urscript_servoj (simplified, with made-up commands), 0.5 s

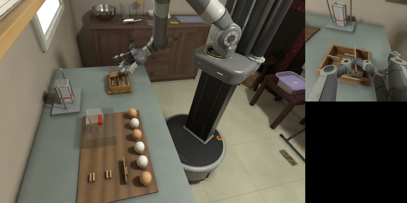R joints 33 45 -31 138 116 78 -95, 415 -392 83, 74 -33 -58, -37 -93 5, 0, tips 0 -13 175, 30 103 174, 0 9 177, -30 103 174. Torso joints 794. Base. Camera 940 376 676, -54 -50 -67, -73 68 7
servoj([0.5716, 0.7880, -0.5398, 2.4057, 2.0297, 1.3655, -1.6605])
rq_move(255)
set_thumb([0.000, -0.013, 0.175])
set_index([0.030, 0.103, 0.174])
set_middle([0.000, 0.009, 0.177])
set_ring([-0.030, 0.103, 0.174])
set_torso([0.794])
set_base([0.000, 0.000, 0.0000])

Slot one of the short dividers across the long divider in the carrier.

servoj([0.5695, 0.8178, -0.5239, 2.4133, 2.0697, 1.4072, -1.7007])
set_thumb([0.000, -0.007, 0.173])
set_index([0.030, 0.108, 0.170])
set_middle([0.000, -0.001, 0.173])
set_ring([-0.030, 0.108, 0.170])
set_base([0.000, 0.000, -0.0005])
